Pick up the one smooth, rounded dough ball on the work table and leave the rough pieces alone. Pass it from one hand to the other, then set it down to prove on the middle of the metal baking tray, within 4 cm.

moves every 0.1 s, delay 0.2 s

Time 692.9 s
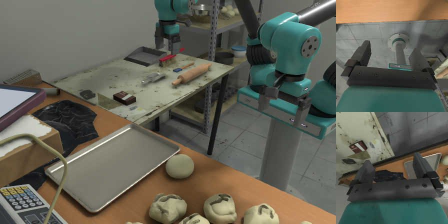C530 R497597543500600500563500423094 L573599413499600500437499577094

hold
L499501500
L497502501500501500500
L491506502500503500500
L483511504500505501500
L473518507500508501500
L464523509499511502500
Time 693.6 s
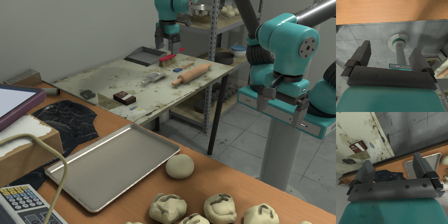C530 R497597543500600500563500423094 L571601413499600500439499579094

L457528510499513502500
L455529511499513502500
L454531511499513502500
L454530511499514502500
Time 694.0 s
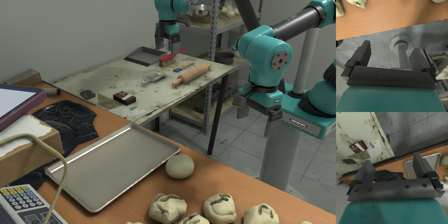C530 R497597543500600500563500423094 L554611417496600500453499588094

L453531511499514502500
L454530511499514502500
L453530511499514502500
L454529511499513502500
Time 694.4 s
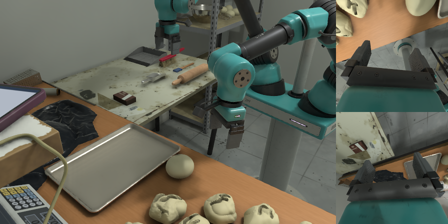C530 R497597543500600500563500423094 L534625421494600499473499596094

L457529510500512502500
L462525510500511502500
L470519507499509502500
L481512505499506501500
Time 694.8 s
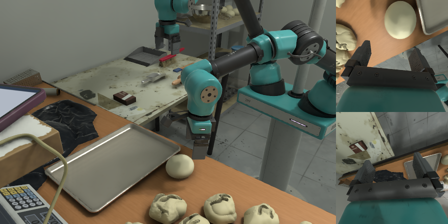C530 R497597543500600500563500423094 L515637426491600500492499600094

L490507502500503501500
hold
hold
hold
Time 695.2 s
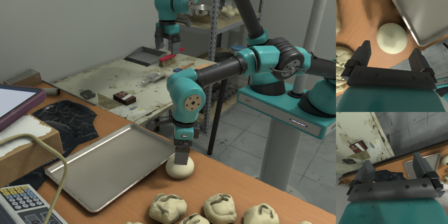C530 R497597543500600500563500423094 L507642428490599500500500600094

hold
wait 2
L499501500500501500500
L499503500
L500507501500502500500
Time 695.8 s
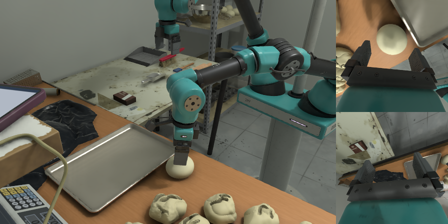C530 R497597543500600500563500423094 L507642428489599500500500600094

L500511501500504500500
L500517501
L500522501500502500500
L500524501
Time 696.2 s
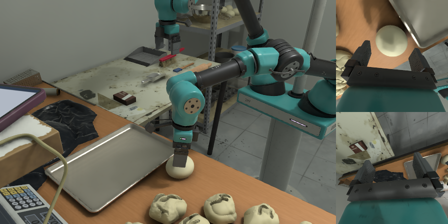C530 R497597543500600500563500423094 L507645428489599501504500600094

L500524501
L500520500
L500514500
L500508500
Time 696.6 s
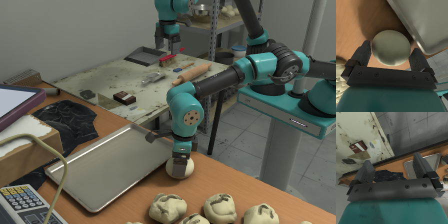C530 R497597543500600500563500423094 L507656428490599501505500600094

L500504500
hold
hold
L500500500500500500497
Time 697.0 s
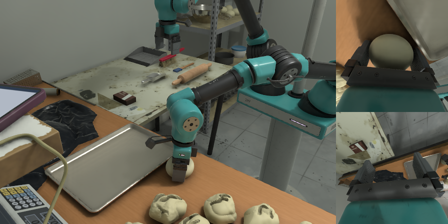C530 R497597543500600500563500423094 L507659428489599501505500600094

L500500500500500500496
hold
L500500500500500500497
hold
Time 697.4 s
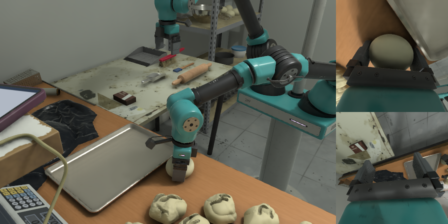C530 R497597543500600500563500423094 L507659428489599501505500600090

L500500500500500500497
hold
L500500500500500500497
hold
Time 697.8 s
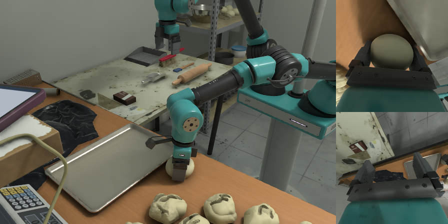C530 R497597543500600500563500423094 L507659428489599500505500600085

L500500500500500500497
hold
hold
hold
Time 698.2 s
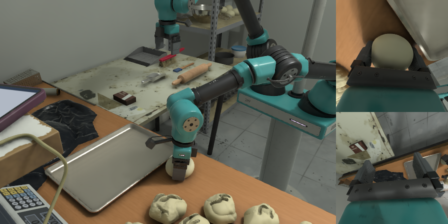C530 R497597543500600500563500423094 L507659428489599500505500600080

hold
R500500499500500499500 L500498500
R500501498500501498500 L500495500
R500502495499504494500 L500487500501500500497
R500502492498506490500 L500480501501500500496
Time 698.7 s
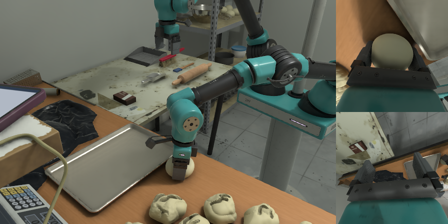C530 R497597543501600500563499422094 L507658428489599500505500600080

R499504487498507487500 L498476504504499501509
R498506482498508485500 L497476507508497502497
R497507478498509484500 L496480509512495503500
R497506477497510483500 L494484512515495504500
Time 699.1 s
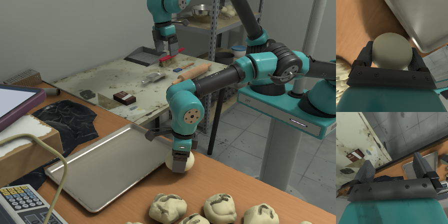C530 R497599537520598496553486416094 L506649430488599507503494600079

R496507476497510483500 L493487514517495505500
R496506475497509483500 L493487515517494505500
R497506474497509483500 L494487515518493505500
R496507476498509483500 L494487515518493505500
